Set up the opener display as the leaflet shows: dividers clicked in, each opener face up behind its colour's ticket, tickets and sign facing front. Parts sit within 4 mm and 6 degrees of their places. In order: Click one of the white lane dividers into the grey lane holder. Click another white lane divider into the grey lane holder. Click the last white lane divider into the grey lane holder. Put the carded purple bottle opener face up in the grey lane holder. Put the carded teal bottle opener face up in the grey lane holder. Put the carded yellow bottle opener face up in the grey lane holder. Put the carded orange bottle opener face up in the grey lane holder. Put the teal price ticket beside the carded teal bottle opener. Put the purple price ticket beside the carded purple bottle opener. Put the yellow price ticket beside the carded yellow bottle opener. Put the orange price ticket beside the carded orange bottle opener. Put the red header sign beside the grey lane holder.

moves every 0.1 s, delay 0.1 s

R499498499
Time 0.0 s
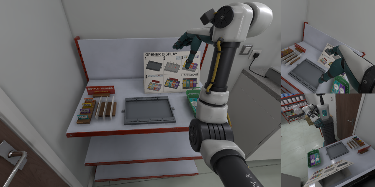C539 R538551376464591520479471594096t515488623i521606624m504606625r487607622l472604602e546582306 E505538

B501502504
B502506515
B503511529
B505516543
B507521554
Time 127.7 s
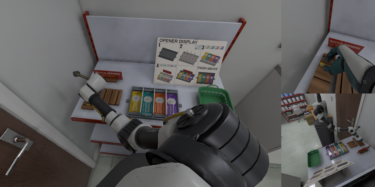C551 R421657390450587505511500599018t515530624i524563626m506563625r490540566l479539560e491619298 E454551

R501509499
hold
hold
Rt500505500i500495500m500495500
R500498498
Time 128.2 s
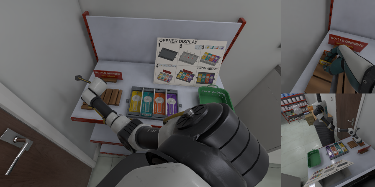C551 R421661391450587506511500599018t515530624i524563626m506563625r490540566l479539560e491619298 E454551

Rt500505500i500494500m500495500
Rt500505500i500494500m500494500
Ri500494500m500495500
Rt499505500i500494500m500494500
Rt499505500m500495500
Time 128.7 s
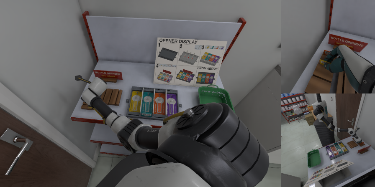C551 R421661390450587506511500599002t516538625i524554626m506554626r490540566l479539560e491619298 E454551

Rt500505498i499497498m500498498
Rt501511496i498495497m500496497r500500497l500500498
Rt502515494i498493497m499494496
Ri498493497l501500497
Rt502514495i498492497m499493497r500500497
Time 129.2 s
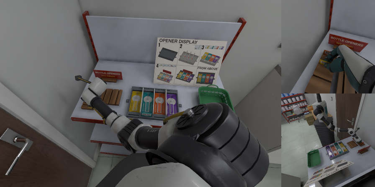C551 R421661390450587506511500599000t515540624i524553626m506553625r490540563l479539557e491619298 E454551

R500494499l501501498
R500488499r500500497l500500498
R500478499
R500468498r500501497l500500498
R506464495
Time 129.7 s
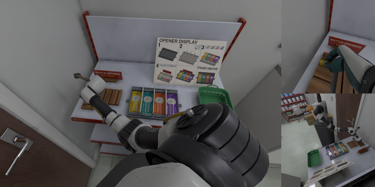C551 R421655391450586506511500599000t515540624i524553626m506553625r490540560l479540555e491619298 E454551

R516469490501498501500r500501497l501501498
R531480482502497501500
R545491473503497502500r500501498l500501498
R553500467503497502500
R555505463502497502500
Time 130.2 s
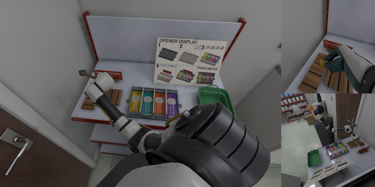C551 R435645383448585507508497600000t515540624i524553626m506553625r490541557l478541552e501625293 E454551

R554506462502498502500r500501499l500501499
R553507461
R551507460501500500500
R551508459500501499500
R549508458500502499500
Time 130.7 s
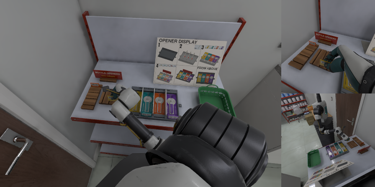C551 R463649362447584509507494600000t515540624i524553626m506553625r490542556l478542551e536632272 E454551

R548508457500503499500
R545508457500504498500
R539508461499505498500
R529509468499505498500
R518509479499503498500
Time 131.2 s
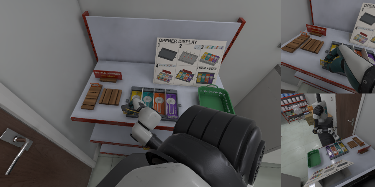C551 R484653343450586512514494599000t515540624i524553626m506553625r490542556l478542551e556624252 E454551

R508506489
R503503496499501499500
hold
hold
R498499500
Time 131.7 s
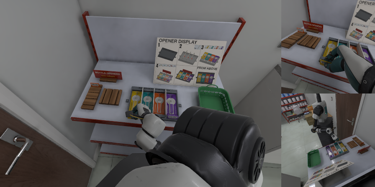C551 R487655340451586512515495599000t515540624i524553626m506553625r490542556l478542551e558622248 E454551

hold
hold
R498499501
R497500501
R497500501
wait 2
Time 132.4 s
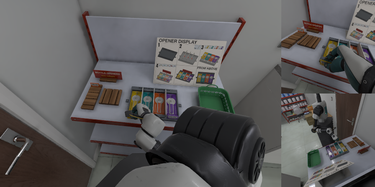C551 R487656341451586512515495599000t515540624i524553626m506553625r490542556l478542551e557623248 E454551

hold
R499499502500500499500
R499499504500499498500
R498499506500499498500
R498499506499499497500
R498498506499500497500
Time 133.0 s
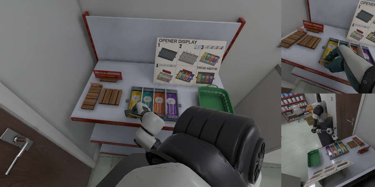C551 R487656342453587511514495599000t515540624i524553626m506553625r490542556l478542551e558623251 E454551

R498498506500500497500
R499498505500500497500
R499499506500499497500
R498499506499499498500
R498499506499499498500
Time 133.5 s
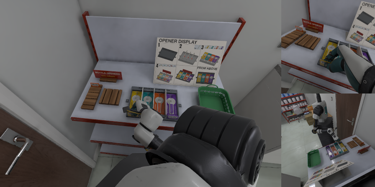C551 R487656345457590510513495599000t515540624i524553626m506553625r490542556l478542551e557625256 E454551

R499499506499500497500
R499499506500500497500
R498499504
R498499503
hold
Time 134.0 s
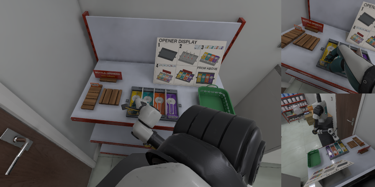C551 R487656348460591509513496599000t515540624i524553626m506553625r490542556l478542551e556625259 E454551

R499501501
R499502500
R499502500
R498502501
R498502501
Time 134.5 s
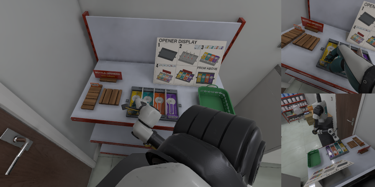C551 R487657348460591509513495599000t515540624i524553626m506553625r490542556l478542551e556625260 E454551

R497502501
R497501500
R498502499500500501500
R499502499500500502500
R501504499500500504500
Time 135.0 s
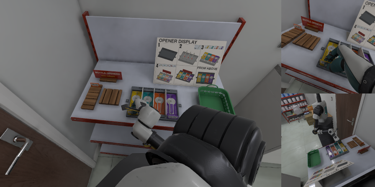C551 R487658348459591509513496599000t515540624i524553626m506553625r490542556l478542551e557625259 E454551

R502505500501500505500
R502506499501500506500
R501505499501500505500
R500504499
hold
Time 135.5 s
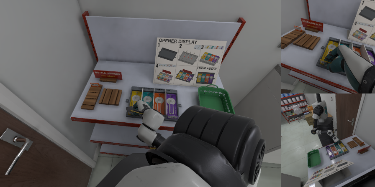C551 R487661348451587510513496599000t515540624i524553626m506553625r490542556l478542551e562623259 E454551

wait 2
R499499500t501508497i499495498m500496498
R499498500t500501500i500499500m500499500
Rt500498500i500502500m500502500
R498498500t500496500i500504500m500504500
R498498500t500491500i501513501m500510500r500499502l500499501
Rt500492500i500510500m500509500r500499504l500498504
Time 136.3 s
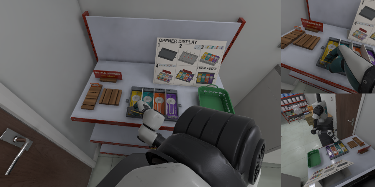C551 R487661348452587510513496599005t515536624i524556626m506556625r490542556l478542551e562623259 E454551

Rt500496500i500506500r500498507l501497504
Ri499500499m500502500r500499506l501499505
hold
R499495500r500500502l500500503
R499489500r500500502
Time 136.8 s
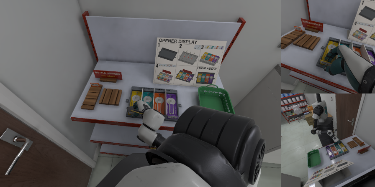C551 R487661348451587510513496599018t515530624i523563625m506564626r490540563l479540557e562623259 E454551

R495481504r500500502l500500502
R488476511502500501500r500500502
R476477522503501502500
R464486534504501503500
R455493542504502503500l501499501
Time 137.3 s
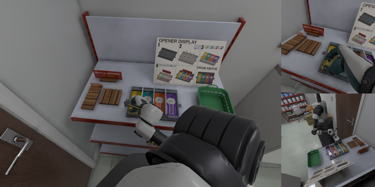C551 R483652353450586512514493599018t515530624i523563625m506564626r490540566l478540559e558625264 E454551

R451497545504501502500
R451497544503501501500
R451496543502500501500
R451495543
R450494543499500500500
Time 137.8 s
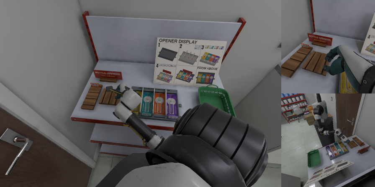C551 R461651374447583517515489598018t515530624i523563625m506564626r490540566l479539560e531632279 E454551

R450493542497499499500
R449491542496499499500
R452491539495498498500
R456491534494498497500
R466493525494498497500
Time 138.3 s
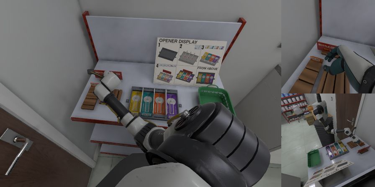C551 R437648395448585512513494599018t515530624i523563625m506564626r490540566l479539560e504624299 E454551

R478496515
R490499506498500499500
hold
R500498499500500500500
hold
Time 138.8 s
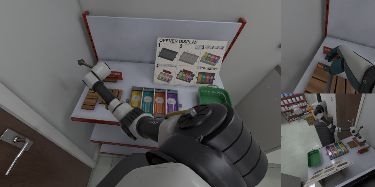C551 R426647402450587505511500599018t515530624i523563625m506564626r490540566l479539560e492614308 E454551

hold
hold
R501498499
R502497498
hold
R501498498
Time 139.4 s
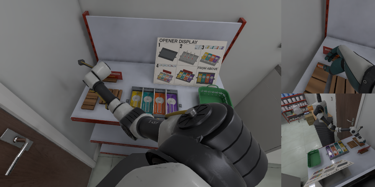C551 R427646402450587505511500599018t515530624i523563625m506564626r490540566l479539560e493615308 E454551

hold
hold
R497507499
R494517499
R490525499
R489525500
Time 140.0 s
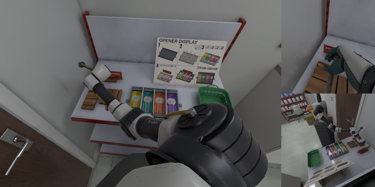C551 R425653403450587505511500599018t515530624i523563625m506564626r490540566l479539560e491614308 E454551

R491522499
R496517499
R499509499
hold
hold
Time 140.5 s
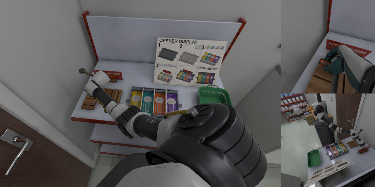C551 R423661403450587505511500599018t515530624i523563625m506564626r490540566l479539560e489612309 E454551

Rt500505500i500495500m500495500
hold
Rt500505500i500495500m500494500
Rt500505500i500495500m500494500
Rt500505500i500495500m500494500
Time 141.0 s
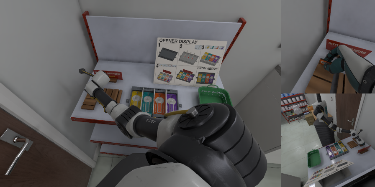C551 R423661403450587505511500599006t515536625i524557626m506557626r490540566l479539560e489612309 E454551

Rt500505500i500494500m500494500
Rt500505500i500495500
Rt500505498i500498499m500498498r500500499l500500499
R500498498t501511495i499496497m500496496r500500497l500500498
Rt502516493i498495496m499493495l501500497
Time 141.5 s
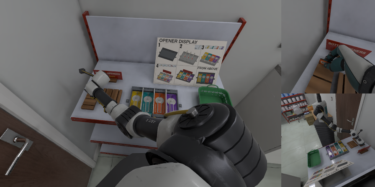C551 R423661403450587505511500599000t515539625i524553626m506553625r490540565l479539559e489612309 E454551

Rt502514494i498494497r500500497
Rt501513495m499493497r500500497l501500497
Rr500500497
Rr500500497l500500498
Rr500500497l500500498
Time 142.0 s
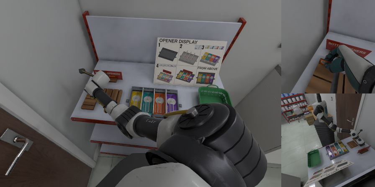C551 R423661403450587505511500599000t515540624i523554625m506553625r491540561l480539555e489612309 E454551

hold
Rr500501497l500501498
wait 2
R500490498r499501499l500501499
R502482497
R511477492500501501500
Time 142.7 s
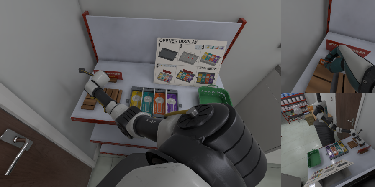C551 R423659403450587505511500599000t515540624i523554625m506553625r490541557l479540552e489612308 E454551

R522479486499501501500r500502499l500501499
R535482478499501503500
R543483474499500504500
R548484472499500505500
R545482473499499505500
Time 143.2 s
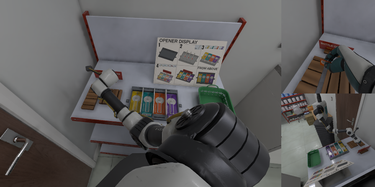C551 R437650394447584505513502599000t515540624i523554625m506553625r490543556l478541551e502622302 E454551

R534485478499498505500
R522488485
R510493492500498502500
hold
hold
